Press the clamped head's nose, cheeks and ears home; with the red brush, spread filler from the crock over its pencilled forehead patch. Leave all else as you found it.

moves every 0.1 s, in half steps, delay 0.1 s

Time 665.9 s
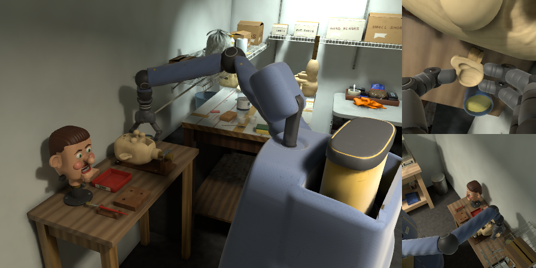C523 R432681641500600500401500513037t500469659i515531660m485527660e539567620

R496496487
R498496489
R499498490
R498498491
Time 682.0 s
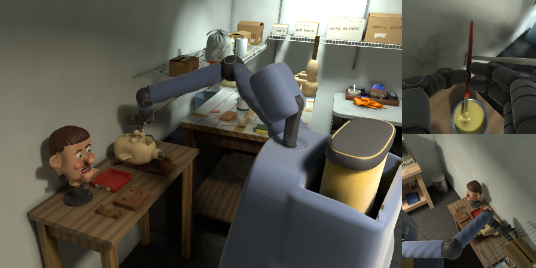C523 R418669681474553581593490536000t500487659i515510660m485510660e539577625

R499448455
R497440440500502500500
R497430435497506500500
R497428435492518500500e457464456
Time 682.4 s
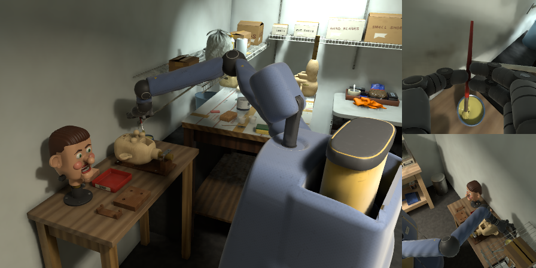C523 R418657673474553581593490536000t500487659i515510660m485510660e539570622

R495432439486532499500e433460436
R492440442483538502500e420442410
R494448446481542503500e417428389
R498458453483542505500e422440389
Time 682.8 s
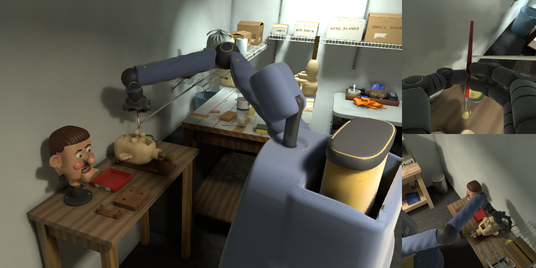C523 R418644660489560579598494519000t500487659i515510660m485510660e529559608

R496472460484538506500e432464408
R498488469486532505500e445486431
R498500474488526505500e455500452
R499506482493518504500e466508469
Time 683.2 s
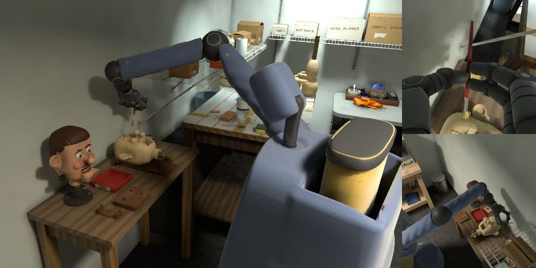C523 R418638652507569572600499491000t500487659i515510660m485510660e516548588

hold
R500496494
hold
hold
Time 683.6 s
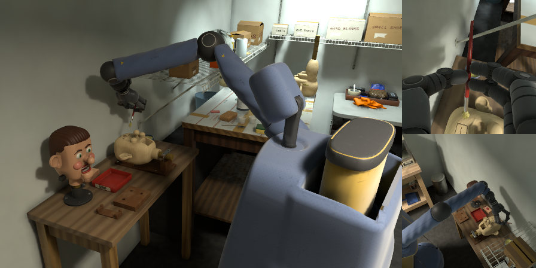C523 R418640650512572569599500483000t500487659i515510660m485510660e512548584

hold
hold
R491510487e481506485
R484522477e469506469
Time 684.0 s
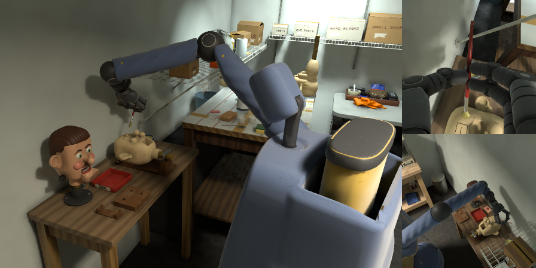C523 R417640649512572569599500483000t500487659i515510660m485510660e512548584

R481524474e468512475
R487520480e476518489
R495520488e483520502
R499522493499500501500e487520507
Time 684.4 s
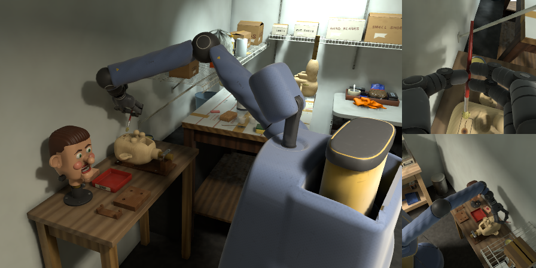C523 R414645645512572569599500483000t500487659i515510660m485510660e507548579

R496512487
R492502477
R490496471
R490498471
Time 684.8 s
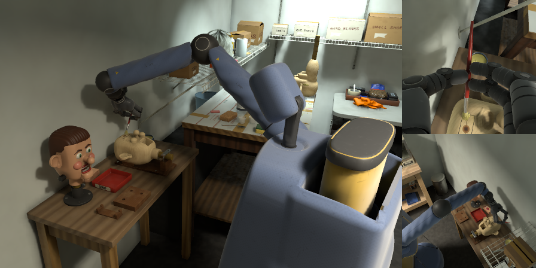C523 R413648643511572568599500483000t500487659i515510660m485510660e506550579

R490498471
R491498473
R491498473e480504478
R490498471e477500469
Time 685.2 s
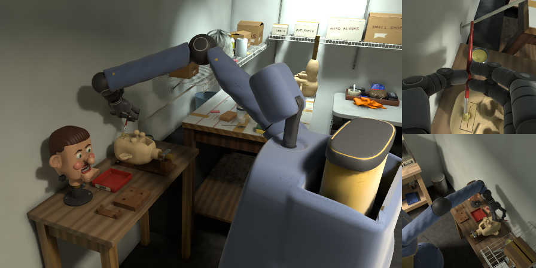C523 R411648637511572568599500483000t500487659i515510660m485510660e504550576

R491498470e479498468
R494500473e483500472
R505498479e493498487
R519496488
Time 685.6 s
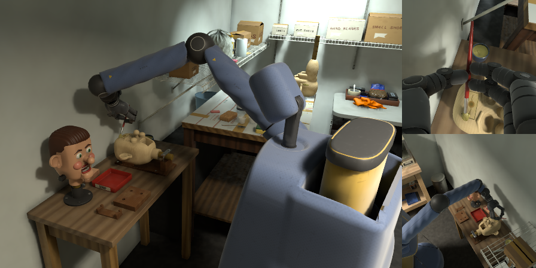C523 R409648631511572568599500483000t500487659i515510660m485510660e501548569

R521496505
R516498518
R510498523
R510498526
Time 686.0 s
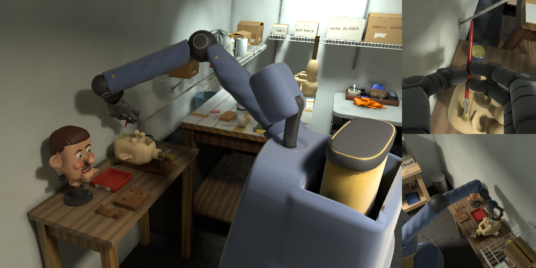C523 R412648632511573568599500483000t500487659i515510660m485510660e504546571

R512498525501500499500
R512498525
R510498523
R512498525
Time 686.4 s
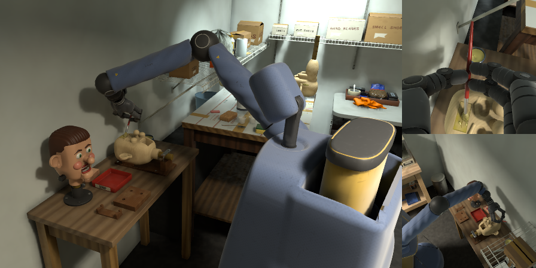C523 R414648638512573568599500483000t500487659i515510660m485510660e506546575

R512496525
R508496523
R495496515
R484498506
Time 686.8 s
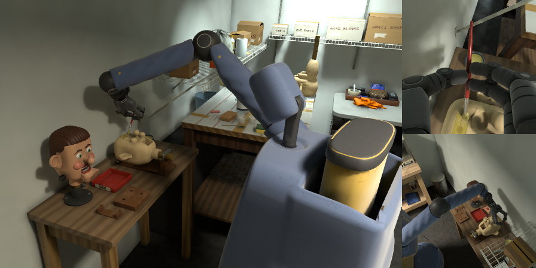C523 R416648644512573568599500483000t500487659i515510660m485510660e508546578

R482498489
R487494480t500520487i500481486m500482489
R497484481e491498484
R506472486
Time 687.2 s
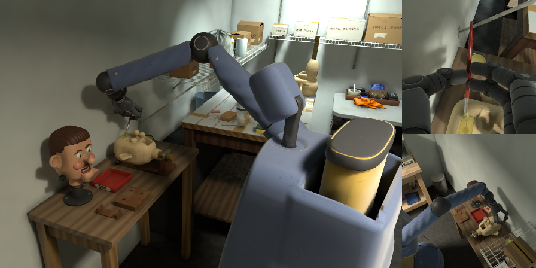C523 R413648643512572568599500483000t500487659i515510660m485510660e505548576

R518464484
R525466480
R529472476
R531476474
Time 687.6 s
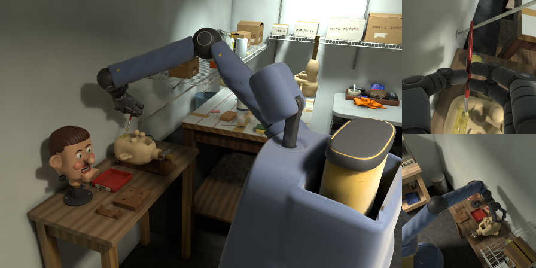C523 R416642640512572568599500483000t500487659i515510660m485510660e509543574

R519486482
hold
hold
hold
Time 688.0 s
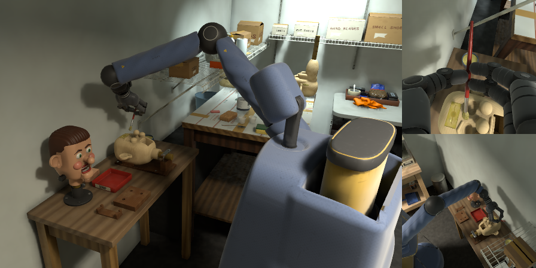C523 R420639637511572568599500484000t500487659i515510660m485510661e513539574

R503502468494512503500e479506484
R505506435490526504500e464502452
R505512411487534507500e458496430
R507522398484538509500e462498435
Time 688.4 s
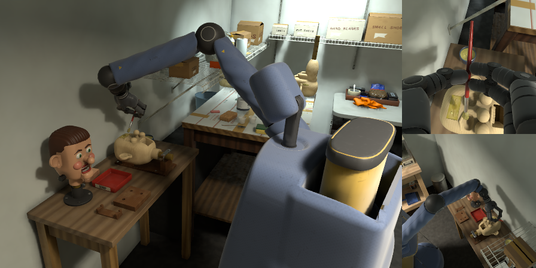C523 R421641631516575564597501474000t500487659i515510660m485510661e509538569

R514528392483542511500e471504454
R517534386484544512500e477504464
R516538385485544514500e485502475
R513540382484546515500e492500488
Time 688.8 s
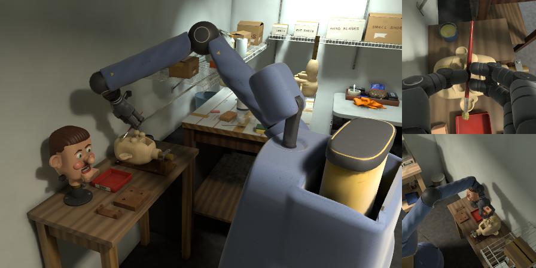C523 R424648607527583548584504446000t500487659i515510660m485510661e504536557

R515544380485546516500e501508516
R515544383488544517500e509508530
R515546383489544518500e511508536
R512544383491544519500e512518551
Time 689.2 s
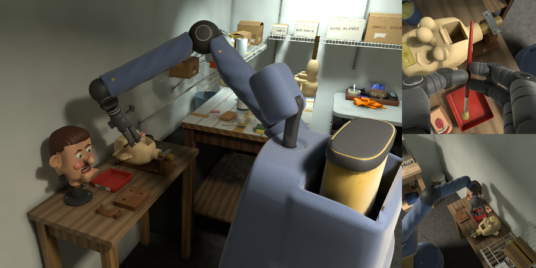C523 R427658582530590531561507421000t500487659i515510660m485510661e505536558

R509548380491546519500e507532567
R505550381492544521500e503542568
R502548384495544521500e496546561
R498548382495544521500e487550550
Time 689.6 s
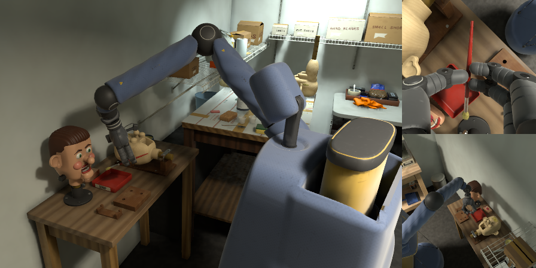C523 R429668556524595518531510405000t500487659i515510660m485510661e507540568

R492548382498544521500
R488548389501542518500
R482544397502538517500
R475538411502534517500e461542487
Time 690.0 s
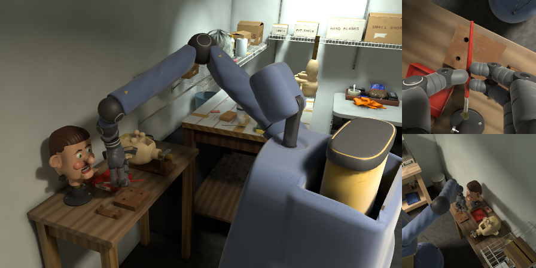C523 R428679531514598512497513401000t500487659i515510660m485510661e502550574

R470532427502528514500e461534479
R468526439502522511500e463532474
R469520452502518509500e466528475
R475516464501514507500e473524479
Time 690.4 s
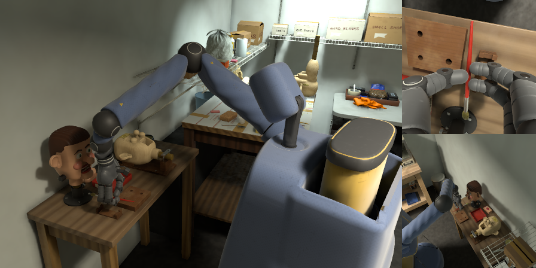C523 R421687515507599513474514405000t500487659i515510660m485510661e493557568

R487508480
R496500493500502503500
hold
R501498499
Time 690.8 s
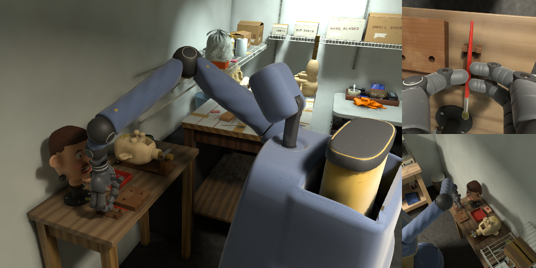C523 R418690510505599513467514407000t500487659i515510660m485510661e490560565

hold
hold
R500512497
R501526499500498500500
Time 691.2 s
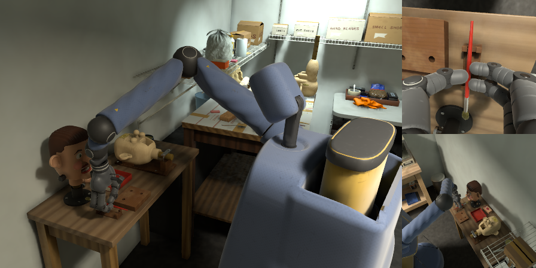C523 R418690510505599513467514407000t500487659i515510660m485510661e490560566

R500528500
R500522500
R501510499
Rt500515491i500485490m500486492
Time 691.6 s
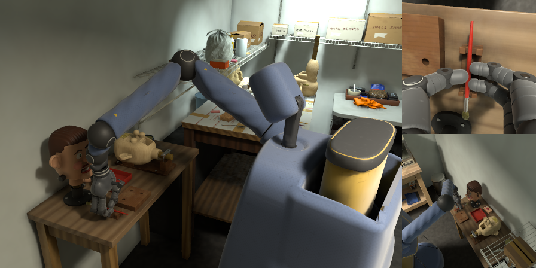C523 R418695510505599513468514406000t500487659i515510660m485510660e488564566

Rt500505497i500495497m500495497
Rt500499500i500501500m500501500
Rt500498500i500502500m500502500
Rt500496500i500504500m500504500
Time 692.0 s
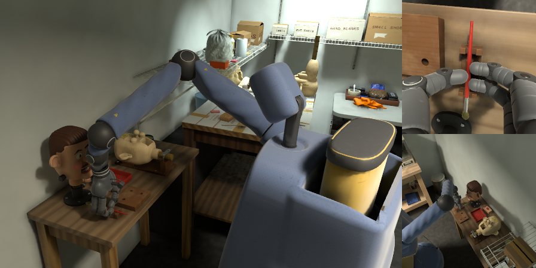C523 R418695510504599513468513406001t500487659i515510660m485510660e488564567

R500502497501500499500t500495500i500505500m500505500
R500500497t500490501i500510500m500510500
Rt500493500i500508500
Rt500496500m500506500
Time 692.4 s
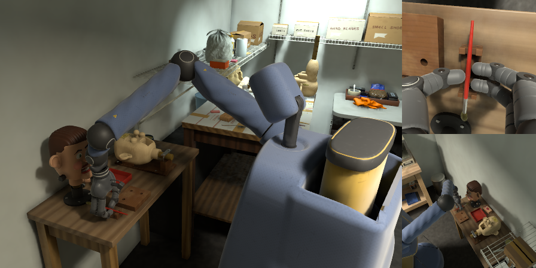C523 R418696510505599513468514406012t500481659i515515660m485515660e487564566

Rm500502500
Rt500501500
hold
hold
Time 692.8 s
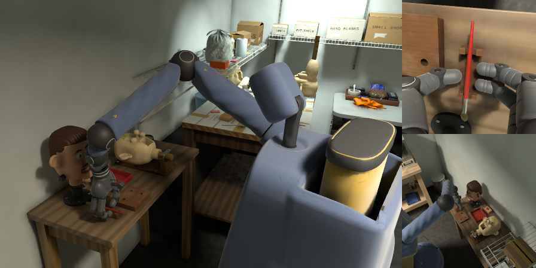C523 R418696510505599513468514406021t500477659i515521660m485521660e487564566

hold
R501470499t500492500i500508500m500508500
R504440496t500486501i500515501m500514501e520466498
R520430489497500503500e531460510
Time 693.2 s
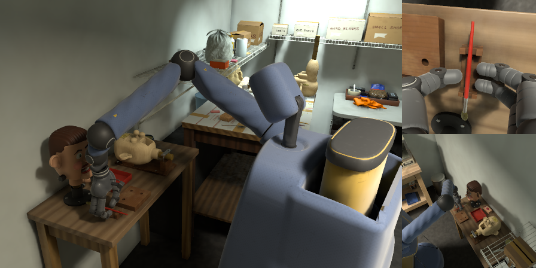C523 R418694510505599513468514406023t500476659i515522660m485522660e488563566

R536432483494500503500t500492501e537466526
R545424483493500501500i500503501e545462532
R547414481491500502500e550458530
R546416479491502502500e550462530
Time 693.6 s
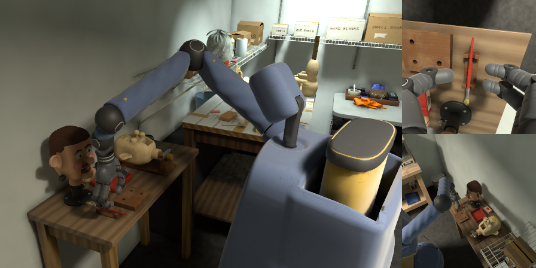C523 R424678507503599510468510406049t500464660i515535661m485534661e497553570

R543422482492502500500e546468526
R540434482493500498500
R538446482494500500500
R536470483493502501500
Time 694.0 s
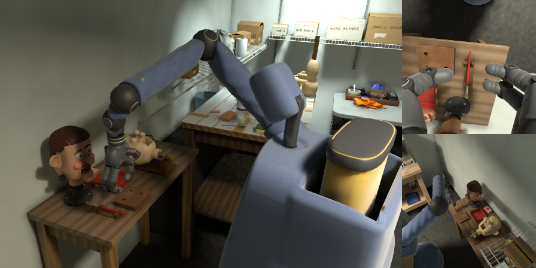C523 R434661504501600504467504406049t500463660i515535662m485535661e508545576

R533492486
R519500491497500500500
hold
hold
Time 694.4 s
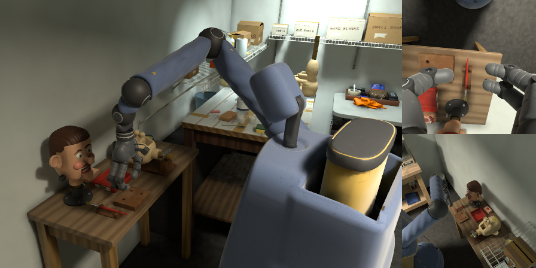C523 R440658501500600501466500406049t500463660i515535662m485535661e512544580

hold
hold
hold
hold
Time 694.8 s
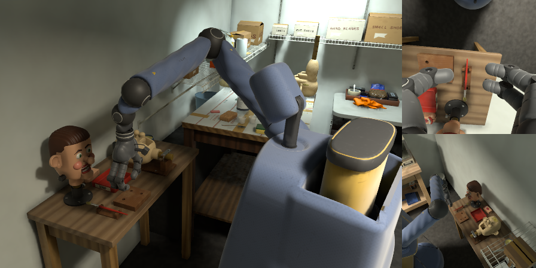C523 R440658501500600500466500406049t500463660i515535662m485535661e512544580

hold
hold
hold
hold
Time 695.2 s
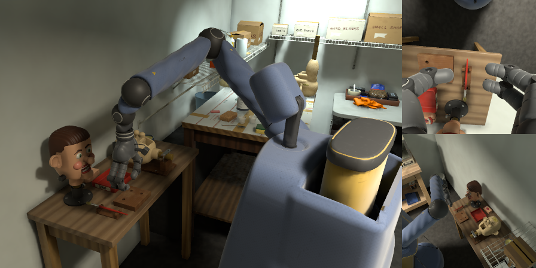C523 R440658501500600500466500406049t500463660i515535662m485535661e512544580

hold
hold
hold
hold
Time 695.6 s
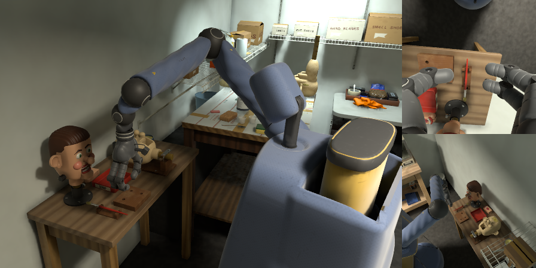C523 R440658501500600500466500406049t500463660i515535662m485535661e512544580

hold
hold
hold
hold
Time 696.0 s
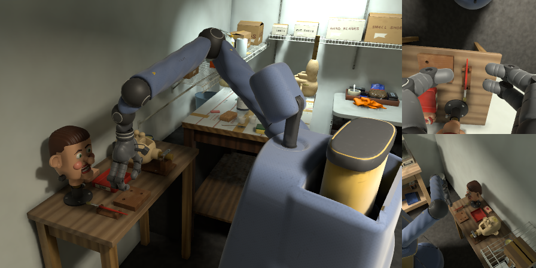C523 R440658501500600500466500406049t500463660i515535662m485535661e512544580

done
